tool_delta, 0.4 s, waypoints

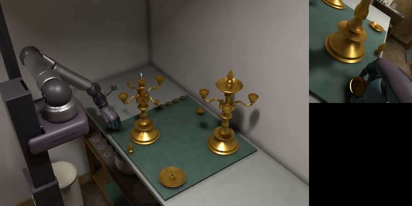R -238 1218 1470, 13 98 11, 61 1 -79, 31, tips 15 15 124, 15 77 126, 6 44 74, -10 40 66, -21 39 59. Base. Camera 1258, -2 59 81, 100 3 0

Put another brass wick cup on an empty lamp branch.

R500500500500500500481t500506500i500492499m500500499r500500499l500500499 B500500500
